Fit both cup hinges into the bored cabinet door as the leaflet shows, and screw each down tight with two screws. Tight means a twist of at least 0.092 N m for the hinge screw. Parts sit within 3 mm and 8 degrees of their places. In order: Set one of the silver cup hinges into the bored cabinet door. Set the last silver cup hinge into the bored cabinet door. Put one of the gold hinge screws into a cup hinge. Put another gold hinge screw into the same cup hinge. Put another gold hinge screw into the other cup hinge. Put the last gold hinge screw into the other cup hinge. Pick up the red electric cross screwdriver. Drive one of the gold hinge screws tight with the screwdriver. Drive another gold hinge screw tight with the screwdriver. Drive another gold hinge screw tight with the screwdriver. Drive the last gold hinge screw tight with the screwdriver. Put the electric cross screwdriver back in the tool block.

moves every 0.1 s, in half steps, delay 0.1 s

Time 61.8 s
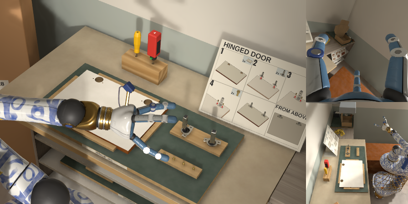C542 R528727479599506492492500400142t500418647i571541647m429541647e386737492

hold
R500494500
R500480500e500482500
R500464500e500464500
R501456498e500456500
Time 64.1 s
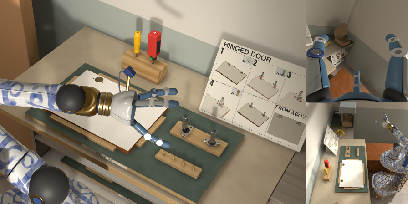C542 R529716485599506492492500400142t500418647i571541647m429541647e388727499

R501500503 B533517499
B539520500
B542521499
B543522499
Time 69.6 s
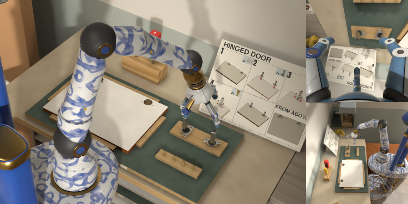C542 R562794566528595515452500588109t500435647i553531647m447531647e483693523

R464564572490498524500t500507500i490494500m510494500
R467560566486500527500t500508500i490494500m510494500
R472552558485500526500t500508500i490494500m510494500
R478542545488500521500t500508500i490494500m510494500
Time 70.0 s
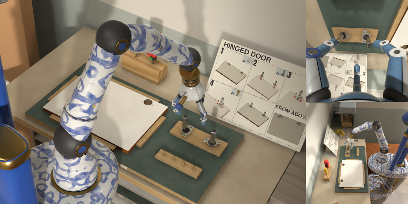C542 R554808580510599505452500588084t500444647i541524647m459523647e493701537

R484534535491500515500t500509500i489494500m511494500
R489524522494500510500t500508500i489494500m511494500
R493514515498500508500t500511500i489494500m511494500
R496506507t500512500i495497500m505497500
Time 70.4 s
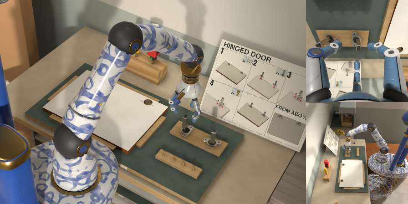C542 R551813585501600500452500588061t500454647i530517647m470517647e498706543

Rt500512500i496498500m504498500
R500498500500500500500t500512500
Rt500507498i488493496m512493496
Rt500502500i499499500m501499500
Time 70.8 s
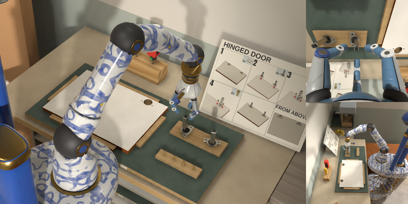C542 R551813586500600500452500588039t500470646i523513646m477513646e498706543

Rt500503499i497498499m503498499
Rt500502501i505503502m495503502
Ri503502501m497502501
R500502500
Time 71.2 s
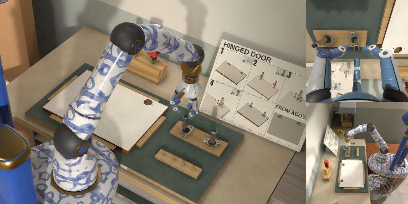C542 R551813586500600500452500588037t500472646i522513646m478513646e498706543

R501510498
R499520497
R499530497500502500500
R500536500
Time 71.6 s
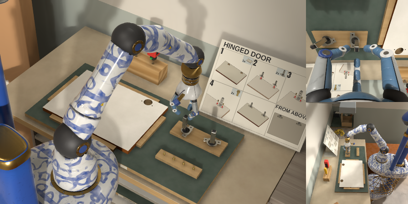C542 R551817586500600500452500588039t500472647i524514647m476514647e500708544

R500534500
R500528500
R498520499
R500512500
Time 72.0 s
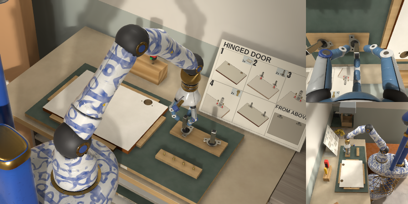C542 R551824586500600500453500588039t500472647i524514647m476514647e502710546

hold
hold
Rt500503500i497498500m503498500
Rt500505500i495497500m505497500
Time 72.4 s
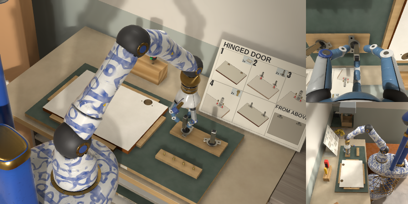C542 R551825586500600500453500588038t500473647i523513647m477513647e502711546

Rt500505500
Rt500505500i495497500m505497500
Rt500505500i495497500m505497500
Rt500505500i495497500m505497500
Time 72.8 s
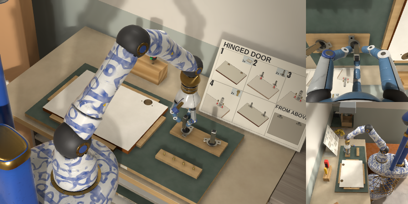C542 R551825586500600500453500588024t500480647i517510647m483510647e502711546

Rt500505500i495497500m505497500
Rt500505500i495497500m505497500
Rt500505500i495497500m505497500
Rt500503499i496498498m504498498
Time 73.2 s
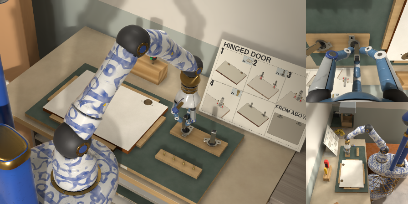C542 R551825586500600500453500588014t500484648i513508648m487507648e502711546

Rt500507496i490494494m510494494
Rt500512493i484491490m515491490
Rt500514493i484490490m516491490
Rt500513493
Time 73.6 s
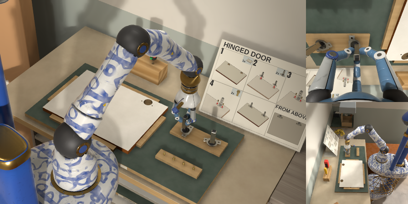C542 R551825586500600500453500588011t500486646i511508646m489506646e502711546

Rm514492491
hold
Rt500512494i485489490
hold
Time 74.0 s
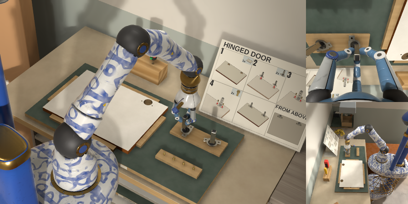C542 R551825586500600500453500588011t500486646i511507646m489506646e502711546

R500494500
R500488500
R498482499
R498478499
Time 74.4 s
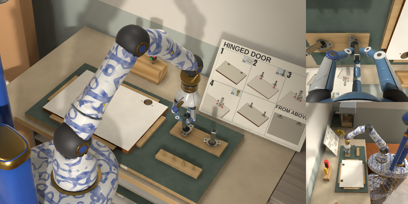C542 R551822586500600500453500588011t500486646i511507646m489506646e501710546

R496470502
R490464508500502500500
R473470521500514500500
R458478535500528500500
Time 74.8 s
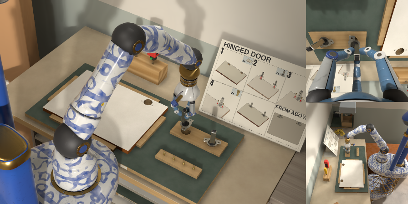C542 R548816588500600500457500590011t500486646i511507646m489506646e497707545

R439482552500536500500i486488490m513492492
R423484561500542500500
R414484569499546502500
R408486575499550502500e445500537
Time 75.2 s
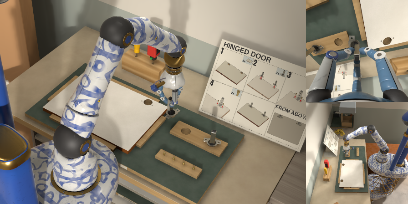C542 R530812603500600500492500600011t500485646i512507646m489506646e488705549

R408492575500552500500
R405494576500554500500
R405496576500556500500
R405498576500556500500
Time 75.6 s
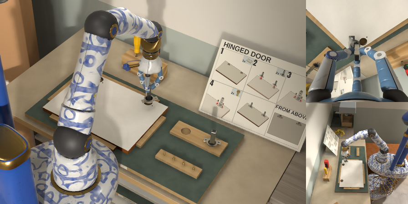C542 R511811618500600500528500596011t500485646i512507646m489506646e476707558

R407500577500556500500
R408504575500556500500
R409506574502552501500
R413508571503548499500
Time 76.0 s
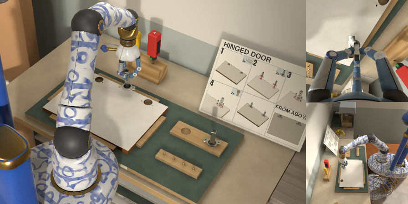C542 R488812637500600499568500573011t500485646i512507646m489506646e466713567

R420508564502542501500
R432508555502536501500
R448506543502530501500i486487490m513493493
R460504532500522500500
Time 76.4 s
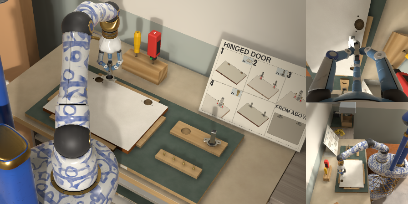C542 R474813648500600499585500553011t500485646i512507646m490506646e458720574

R472502523501516498500
R482502515503510499500
R494500506502504501500
R499500502
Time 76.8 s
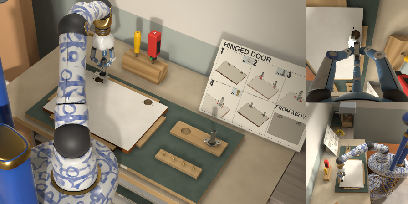C542 R471814651500600500588500548011t500485646i512506646m490506646e455723576

hold
hold
hold
R496504502502502501500
R490510508501502503500
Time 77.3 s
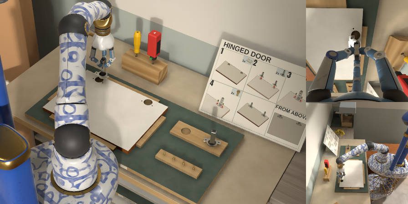C542 R470814651500600500588500547011t500485646i512506646m490506646e455723576

R487514511500502504500t500513493m511493493
R486518512501504505500
R489520510
R493518508
